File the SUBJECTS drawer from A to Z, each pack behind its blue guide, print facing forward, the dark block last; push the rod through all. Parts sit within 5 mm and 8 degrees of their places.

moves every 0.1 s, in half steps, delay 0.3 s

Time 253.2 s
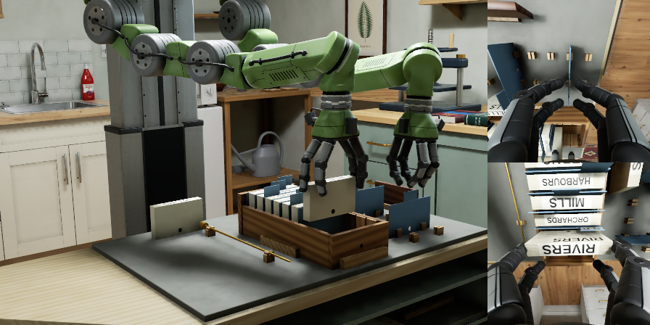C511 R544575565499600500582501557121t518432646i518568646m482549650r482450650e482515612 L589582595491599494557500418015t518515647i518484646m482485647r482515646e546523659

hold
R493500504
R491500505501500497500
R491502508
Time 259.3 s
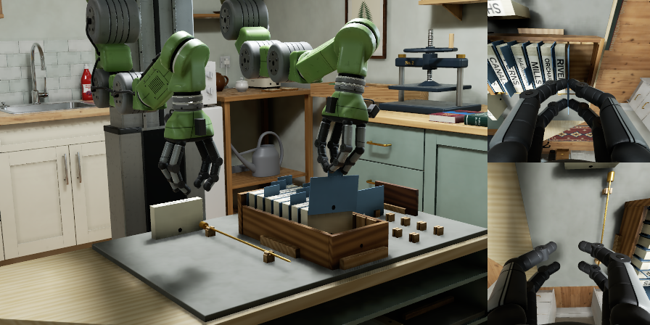C511 R471573561501600500582499557033t518475647i518524646m482524646r482476646e436533627 L544567567482598488557500418000t518505647i518492646m482493647r482506646e527518646

R491500501
R495502503
hold
R499500503
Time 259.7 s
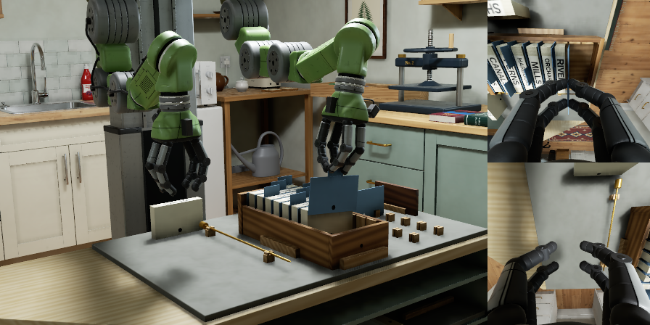C511 R465573560501600500582499557034t518475647i518525647m482525646r482475647e433532628 L544567567482598488557500418000t518505647i518492646m482493647r482506646e527518646

hold
hold
hold
hold
hold
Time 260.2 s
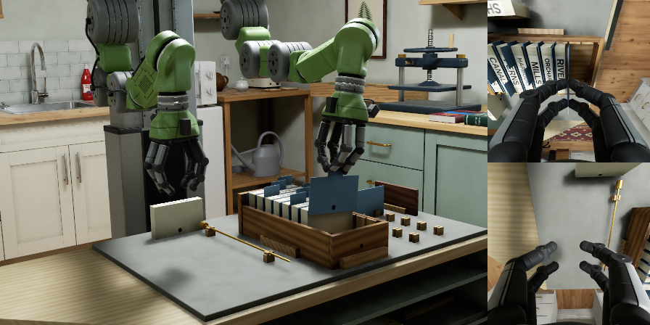C511 R465573560500600500582500557034t518475647i518525647m482525646r482475647e433532628 L544567567482598488557500418000t518505647i518492646m482493647r482506646e527518646

R504502502 L501502506
hold
L502500503
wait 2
L498500504
L496500505500502500500
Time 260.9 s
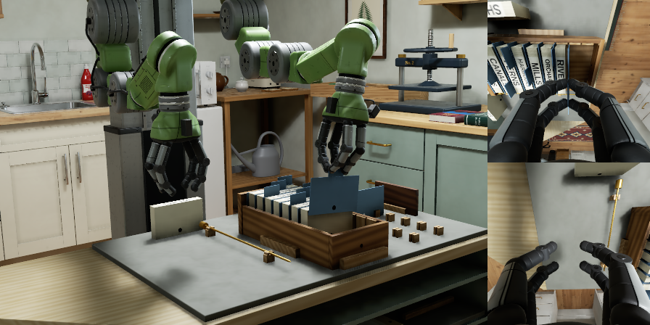C511 R465573560500600500582500557034t518475647i518525647m482525646r482475647e433532628 L545567567482598488557500418000t518505647i518492646m482493647r482506646e527518646

L496502505
L498504504503504501500
L498508504
L499514506
L500520504
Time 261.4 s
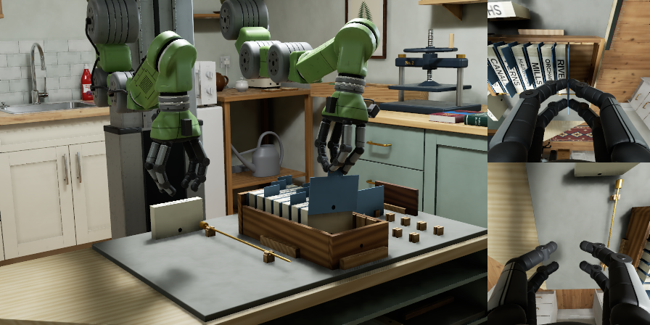C511 R465573560500600500582500557034t518475647i518525647m482525646r482475647e433532628 L544567568482598488556500417000t518505647i518492646m482493647r482506646e527518646

L502518503
L500512504
L499508506502500496500
L496508500506500491500
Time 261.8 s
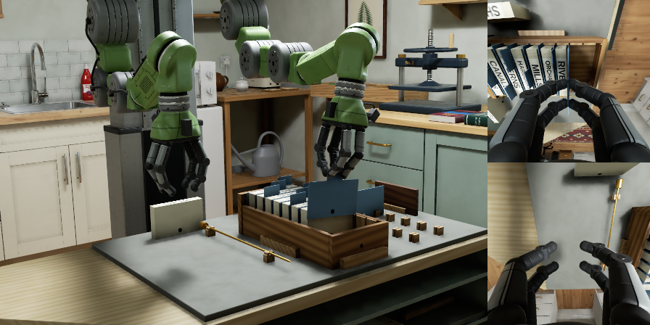C511 R465573560500600500582499557034t518475647i518525647m482525646r482475647e433532628 L544570568482598490555502416000t518505647i518492646m482493647r482506646e527519646

L490510495507500489500
L488510496505500490500
L493506500505500492500
hold
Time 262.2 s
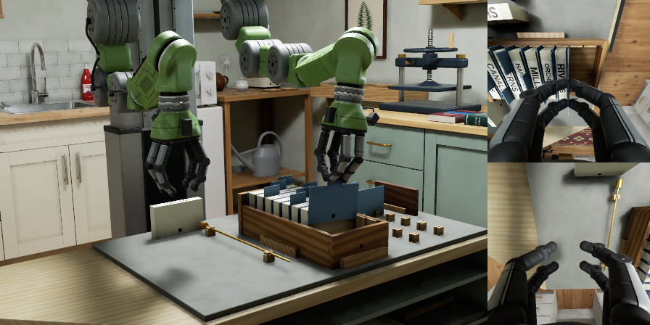C511 R465573560500600500582500557034t518475647i518525647m482525646r482475647e433532628 L544572568484598492555502416000t518505647i518492646m482493647r482506646e527518645

L499500503
hold
hold
hold
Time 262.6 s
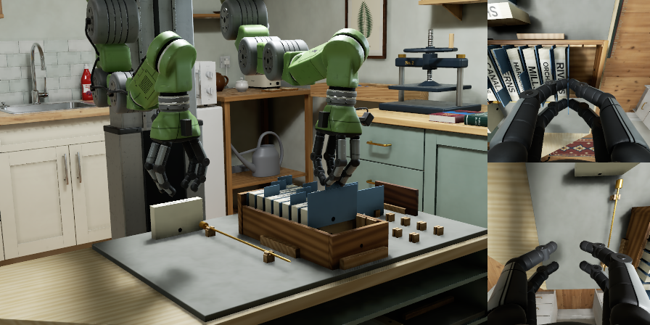C511 R465573560500600500582499557034t518475647i518525647m482525646r482475647e433532628 L543574567490599496555502416000t518505647i518492646m482493647r482506646e524517643

Rt500495500i500505500m500505500r500495500 L498506504
Rt500489500i500511500m500511500r500489500 L498512504
Rt500484500i500515500m500515500r500485500 L500522504
Rt500483500i500518500m500517500r500482500 L500530504
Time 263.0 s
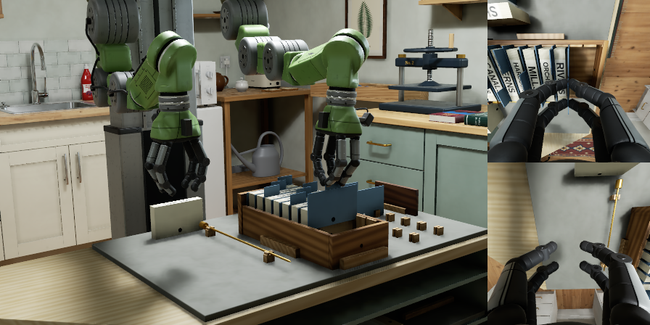C511 R465573560500600500582500557034t518475647i518525647m482526646r482475647e433532628 L543574567490599495555502416000t518505647i518492646m482493647r482506646e524517643

Rt500483500i500518500m500518500r500482500 L499534503
Rt500483500i500519500m500519500r500481500 L498530501t500493497i500510496m500510496r500490496
Rt500483500i500518500m500519500r500481500 L499520503t500498499i500503499m500504499r500497499
Rt500482499i500518499m500518499r500482499 L498510504t500501500i500499500m500499500r500501500
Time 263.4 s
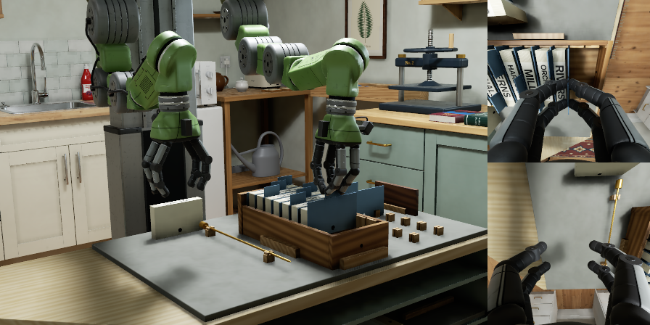C511 R465573560500600500582499557070t518456647i518543647m482542647r482457647e433532628 L543579567490599496555502416000t518505647i518492646m482493647r482506646e524519643

Rt500484499i500517499m500517499r500483499 Lt500501500i500499500r500501500
Lt500502500i500498500m500498500r500502500
Rt500495500 Lt500502500i500498500m500498500r500502500
Lt500507500i500494500m500494500r500506500
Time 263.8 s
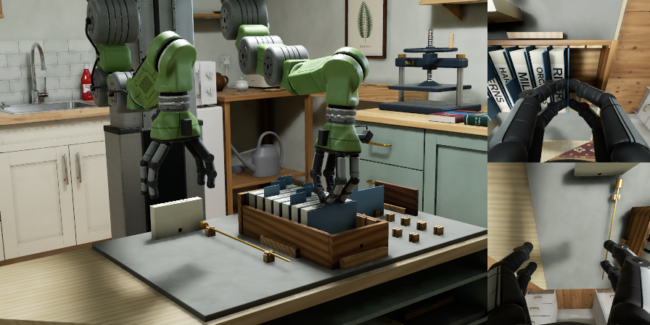C511 R465573560500600500582500557116t518434647i518565647m482566647r482434647e433532628 L542583566490599495555502416000t518507647i518491646m482492647r482507647e524520643

L500496504i500491500
L501490506500498500500i500490501
L501476513499490498500i500490501
L501466525499478498500t500502500i500496501m500498500r500503500
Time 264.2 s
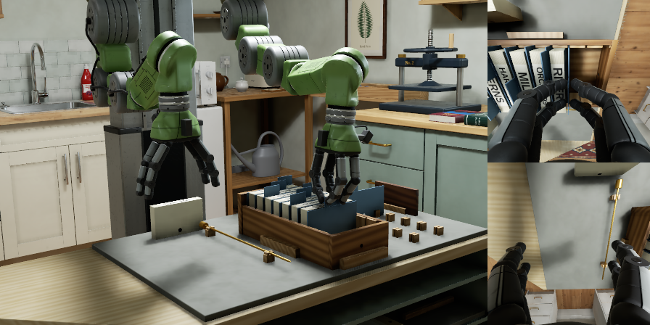C511 R465573560500600500582499557126t518426647i518574646m482574646r482426646e434532628 L542583566490599496555502416006t518512647i518490645m482488647r482511647e524520643

L505470546501454497500t500507500i500494501m500493500r500508500
L509480567503430498500t500511500i500493500m500489500r500511500
L513492586505410497500i500495500
L515500597508396498500
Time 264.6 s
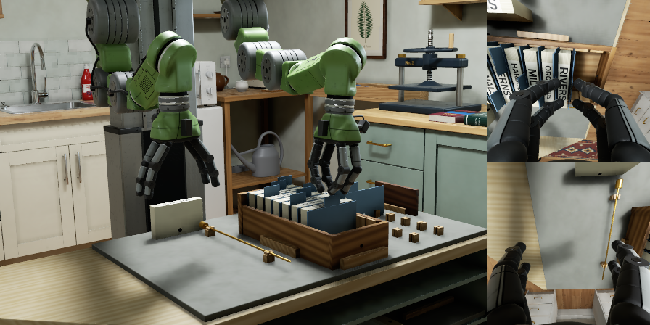C511 R465573560500600500582499557126t518426647i518574646m482574646r482426646e433532628 L543576571492599494569501428022t518517647i518479647m482484647r482516647e523525648

L516504603509390499500
L515504601509390499500
L515516592510398501500
L514532580510410501500
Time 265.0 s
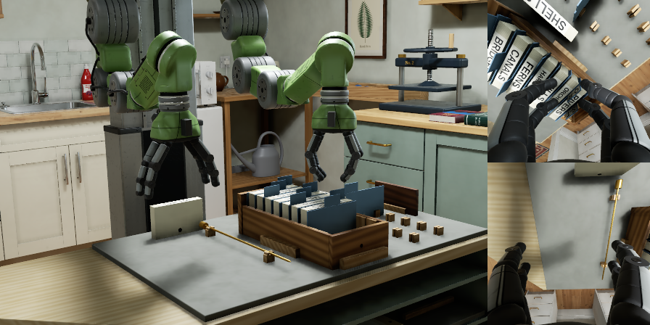C511 R465573560500600500582499557126t518426647i518574646m482574646r482426646e433532628 L546575588498600493598500483035t518525647i518474647m482475647r482525647e521535659

L511546559508434502500
L506552536506460501500
L503544517503482501500
L501530506
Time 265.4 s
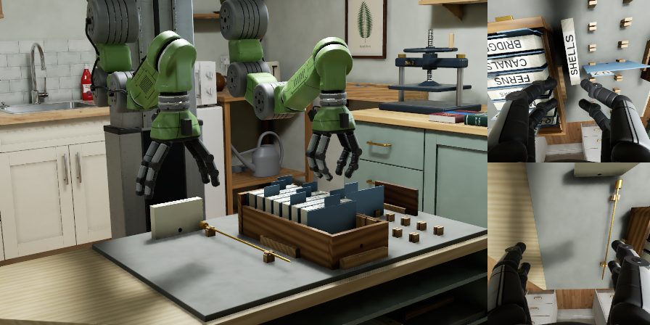C511 R465573560500600500582499557126t518426647i518574646m482574646r482426646e434532627 L549579607501600498586500551035t518526647i518474647m482474647r482525647e519544672

L499514503
L499504503500500500500
hold
L499502503
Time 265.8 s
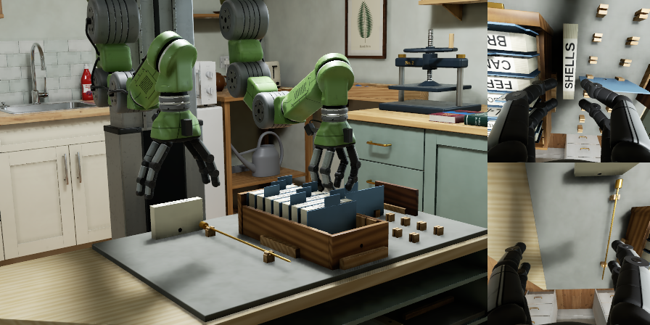C511 R465573560500600500582500557126t518426647i518574646m482574646r482426646e434532627 L550587610501600500579499561035t518526647i518474647m482474647r482525647e518551676

hold
hold
hold
L498502501
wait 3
L500502500
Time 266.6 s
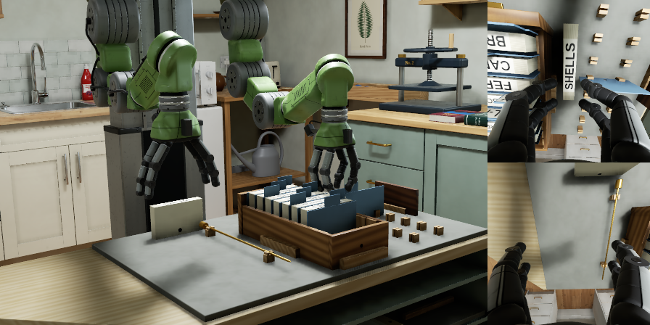C511 R465573560500600500582500557126t518426647i518574646m482574646r482426646e434532627 L549587610500600500579499561035t518526647i518474647m482474647r482525647e518551676

L502504499
L500514500
L499522498498500501500e502504499
L500528500e501504502
L501530502t500496500i500503500m500504500r500497500
L499524503t500491500i500509500m500510500r500491500
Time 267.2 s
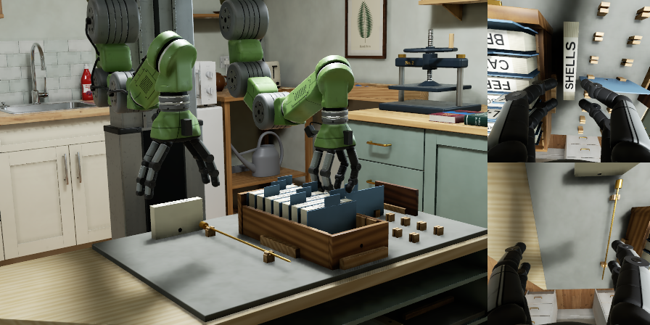C511 R465573560500600500582500557126t518426647i518574646m482574646r482426646e434532627 L550588609500600500579500561035t518526647i518474647m482474647r482525647e518551676

Lt500487500i500513500m500513500r500488500
L499504503t500497499i500504499m500504499r500497499
Lt500494497i500508497m500509496r500492497
Lt500491496i500512495m500513494r500488495
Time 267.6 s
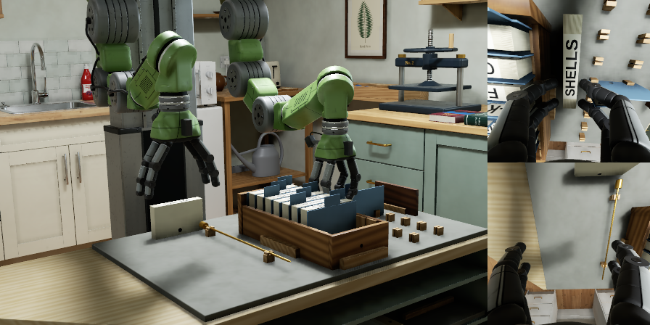C511 R465573560500600500582500557126t518426647i518574646m482574646r482426646e434532628 L550594609500600500579500561028t518521647i518477647m482478647r482522647e518553677

Lt500490496i500512495m500514495r500487495
L500500500t500491497i500512496
hold
hold
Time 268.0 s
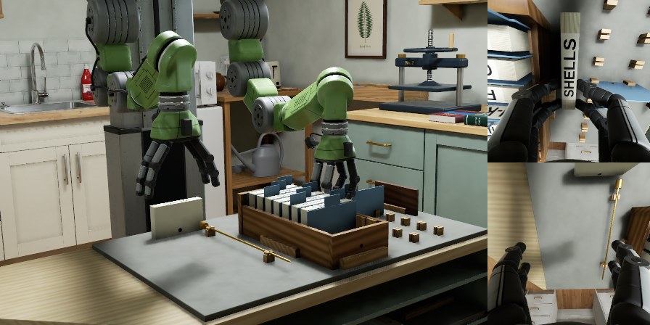C511 R465573560500600500582500557126t518426647i518574646m482574646r482426646e434532628 L550595609500600500579500561017t518516646i518483646m482484646r482517646e518553677

hold
L499494503
L499484503
L498468504
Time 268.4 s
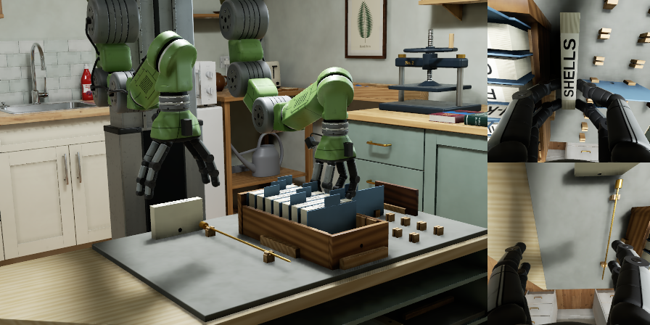C511 R465573560500600500582500557126t518426647i518574646m482574646r482426646e434532628 L550594609500600500579500561016t518516646i518484646m482484646r482516646e518553677

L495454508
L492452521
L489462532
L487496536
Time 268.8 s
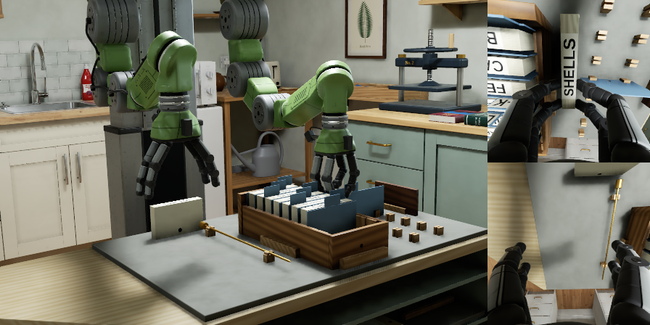C511 R465573560500600500582500557126t518426647i518574646m482574646r482426646e434532628 L549589609500600499579500561016t518516646i518484646m482484646r482516646e518552676

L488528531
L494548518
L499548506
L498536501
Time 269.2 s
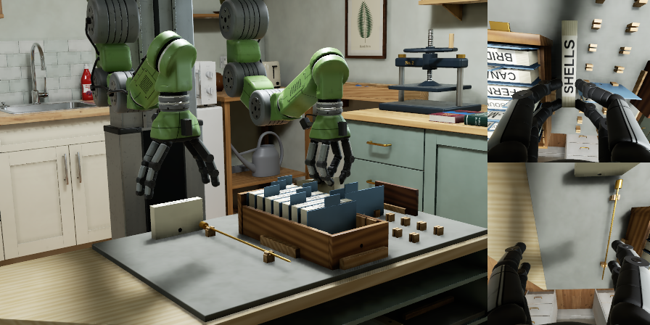C511 R465573560500600500582499557126t518426647i518574646m482574646r482426646e434532628 L547585616500600499579500561016t518516646i518483646m482484646r482516646e516549681

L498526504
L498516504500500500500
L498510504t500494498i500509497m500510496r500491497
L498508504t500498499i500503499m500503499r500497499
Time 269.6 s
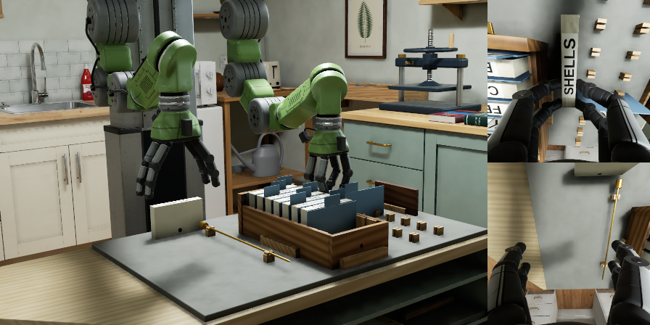C511 R465573560500600500582500557126t518426647i518574646m482574646r482426646e434532627 L547593616500600500579500561016t518516646i518484646m482484647r482516646e515555683

Lt500501500i500499500m500499500r500501500
Lt500501500i500499500m500499500r500501500
L499506503t500502500i500498500m500498500r500502500
Lt500502500i500498500m500498500r500502500
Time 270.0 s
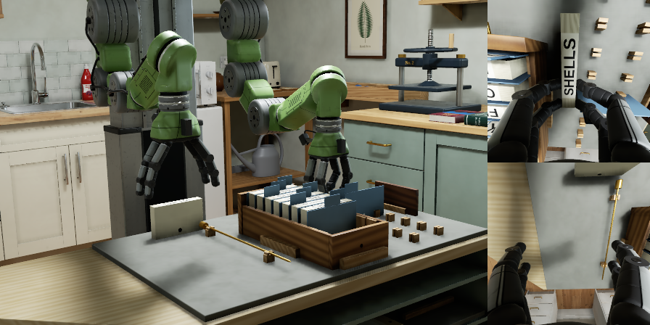C511 R465573560500600500582500557126t518426647i518574646m482574646r482426646e434532628 L547594617500600500579500561017t518516646i518483646m482483647r482517646e515555683

Lt500506500i500494500m500493500r500506500
Lt500506500i500494500m500493500r500506500
Lt500505500
hold
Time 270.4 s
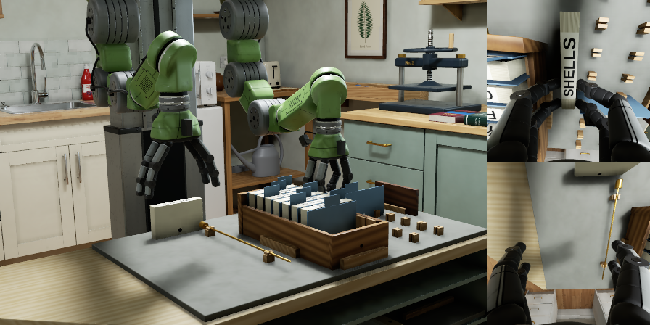C511 R465573560500600500582500557126t518426647i518574646m482574646r482426646e434532627 L547595617500600500579500561022t518519646i518481646m482481647r482519646e515556683

hold
Lr500501500
hold
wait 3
L499500503
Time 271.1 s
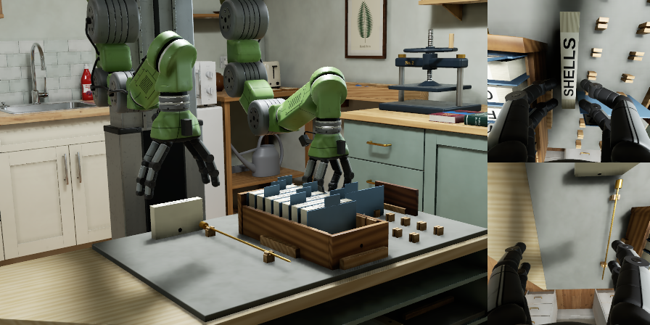C511 R465573560500600500582500557126t518426647i518574646m482574646r482426646e434532627 L547594617500600500579500561034t518525646i518475646m482475647r482525646e515556683

L499494503
L499478503
L498458501
L498442501500504500500
L498434504499512498500t500503500i500496500m500497499r500503500
L493440507499532498500t500509500i500491500m500491499r500509500
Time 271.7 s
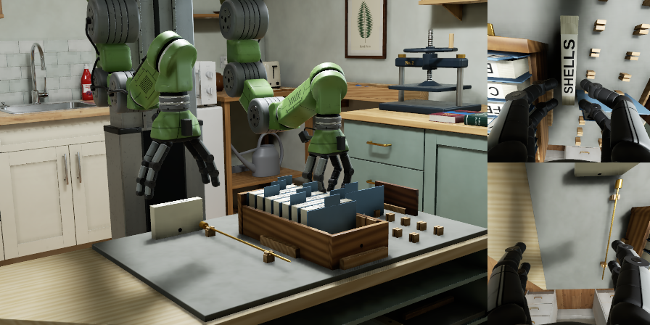C511 R465573560500600500582500557126t518426647i518574646m482574646r482426646e434532627 L547589617500600500579500561034t518525646i518475646m482475647r482525646e515553683

L487452510496554498500t500514500i500486500m500486500r500514500
L481476512493580497500t500517500i500483500m500483500r500517500
L480500513492598498500t500517500i500482500m500482500r500518500
L479512515491606501500t500518500i500481500m500482500r500518500
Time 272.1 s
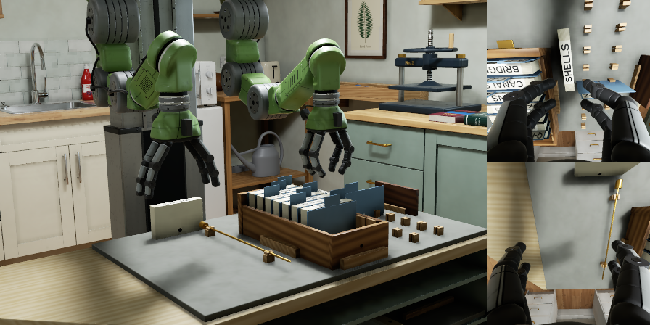C511 R465573560500600500582500557126t518426647i518574646m482574646r482426646e434532627 L545576618501600498591500541050t518533646i518467646m482467646r482533646e515544684

L479516515490608504500t500517500i500481500m500482500r500518500
L479518515490602504500t500517500i500482500m500482500r500518500
L482522513493592504500t500518500i500482500m500482500r500518500
L486532508495570503500t500510501i500487500m500487500r500513500
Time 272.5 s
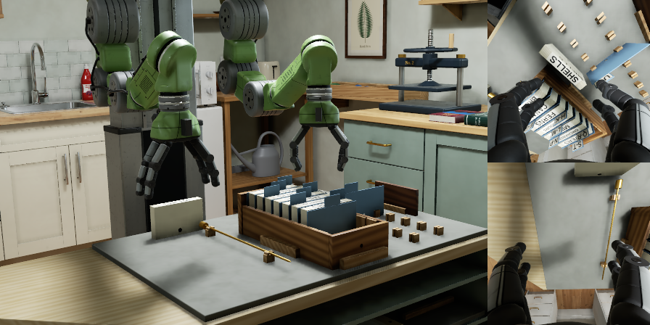C511 R465573560500600500582499557126t518426647i518574646m482574646r482426646e434532627 L541577620498600492597500476089t518553647i518448647m482448647r482552647e512544689

L490540506497544502500t500505501
L496536505498522501500t500504499m500498500r500502500
L499524503t500502499
L498512501
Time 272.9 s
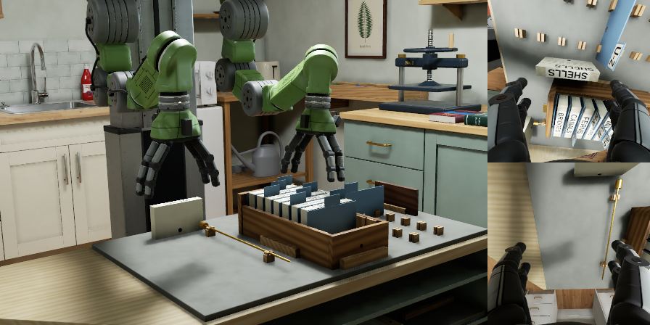C511 R465573560500600500582500557126t518426647i518574646m482574646r482426646e434532627 L537584622489599491564500423126t518572647i518426647m482426647r482573647e511545693

hold
L499502503
hold
hold
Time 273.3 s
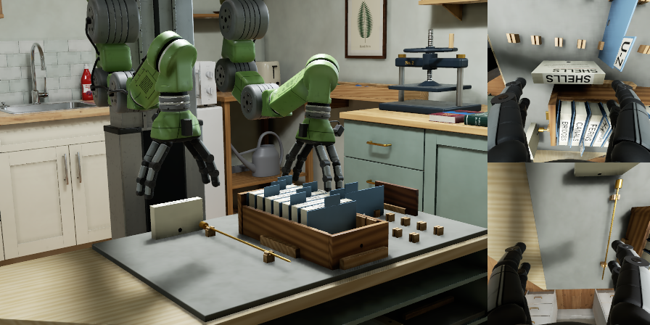C511 R465573560500600500582500557126t518426647i518574646m482574646r482426646e434532627 L537587622489599492561500421126t518574647i518426647m482426647r482574647e511546694

hold
L497504502500498500500
L495512503
L495522503500498500500
L497528502
L498530501t500497500i500503500m500503500r500497500
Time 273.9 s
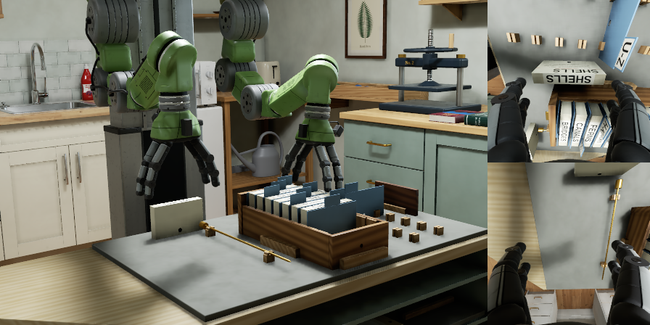C511 R465573560500600500582500557126t518426647i518574646m482574646r482426646e434532627 L537588622489599492562500421126t518574647i518426647m482426647r482574647e511547694

L500520500t500491500i500509500m500508500r500492500
L501510502t500488500i500511500m500511500r500489500
Lt500499500i500511499m500511499r500489499
Lt500500501i500504501m500500501r500500501
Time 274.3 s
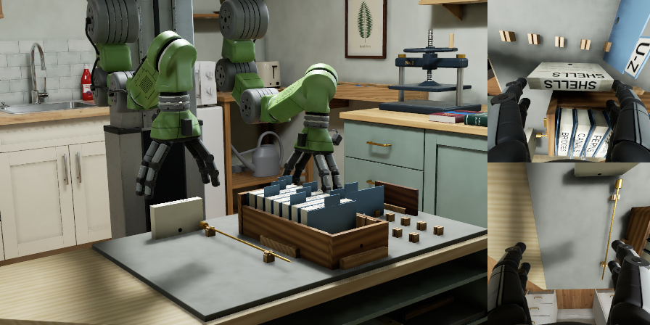C511 R465573560500600500582500557126t518426647i518574646m482574646r482426646e434532627 L536593622489599492562500422125t518571647i518430647m482430647r482570647e510550695

L499502503t500495503i500509504m500502502r500498502
Lt500488503i500512504m500508503r500492503
L498502501t500488503i500515504m500512502r500489502
L498498501t500487502i500518503m500511501r500489501
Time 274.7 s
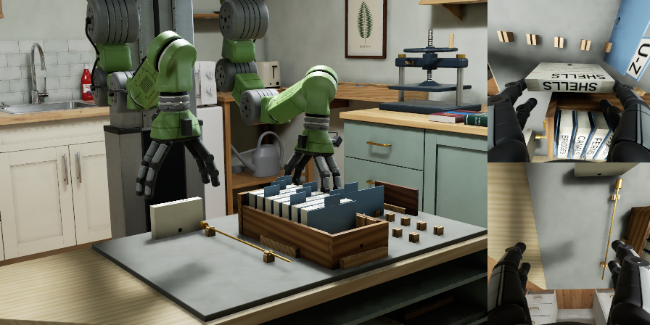C511 R465573560500600500582500557126t518426647i518574646m482574646r482426646e434532627 L537593622489599491562500422123t518570646i518432646m482436648r482564648e510550695

L499480503
L499460503
L500436500
L499418498500498500500
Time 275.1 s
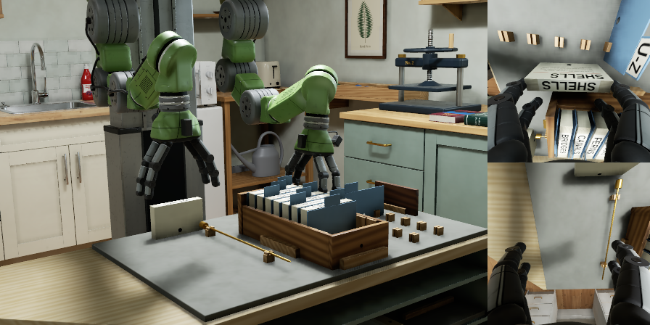C511 R465573560500600500582500557126t518426647i518574646m482574646r482426646e434532627 L537592622489599492562500422120t518568647i518432647m482449650r482551650e510549695

L501410490500492500500
L504410476500482500500
L509420450500466500500
L514436423500448500500
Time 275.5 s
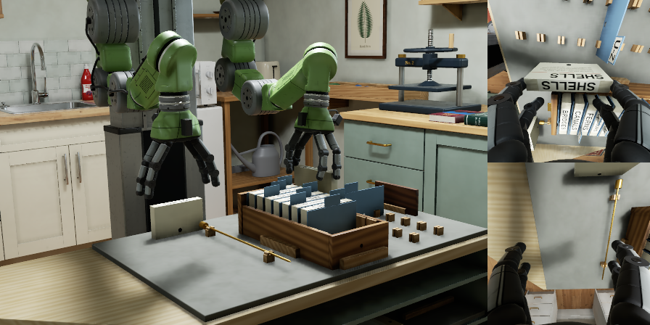C511 R465573560500600500582500557126t518426647i518574646m482574646r482426646e434532627 L537578622489599491564500423121t518568646i518431646m482450650r482550650e511543693

L518462400500432500500e524468413
Re501496497 L520482384500420500500e524470405
L519494375499416498500
L521498374496414498500
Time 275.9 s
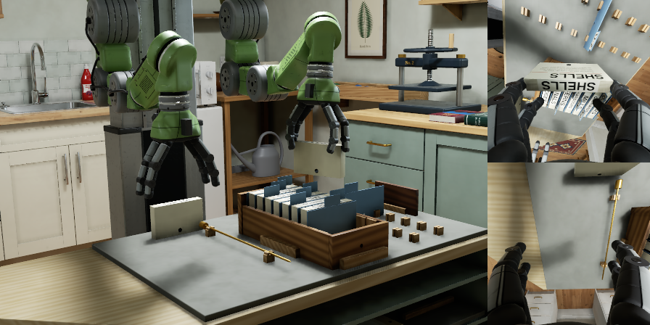C511 R465573560500600500582500557126t518426647i518574646m482574646r482426646e434532627 L539562609492599489584500446121t518568646i518431646m482450650r482550650e515533682

L520498377496416498500
L520500384497420499500
L517500398496430498500e509436419
L514502416496442498500
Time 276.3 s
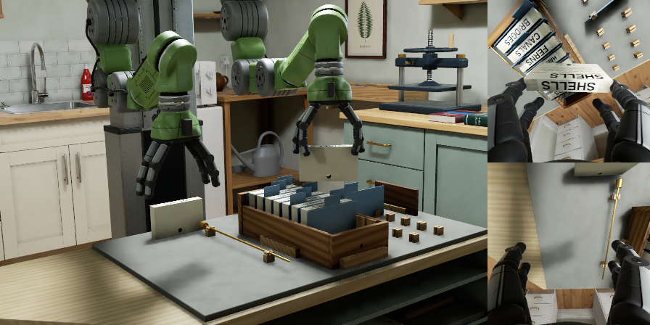C511 R465573560500600500582500557126t518426647i518574646m482574646r482426646e434532628 L544561581500599488600500505121t518568646i518431646m482450650r482550650e520528660

L509514445494460499500
L505528474494476499500
L500546493
L498556504497496499500
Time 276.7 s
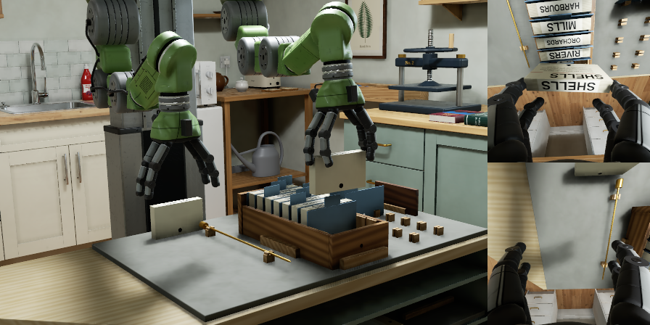C511 R465573560500600500582500557126t518426647i518574646m482574646r482426646e433532628 L548561559507599490585499553121t518568646i518431646m482450650r482550650e522512640

L498552508
L500538507
L499520506
hold
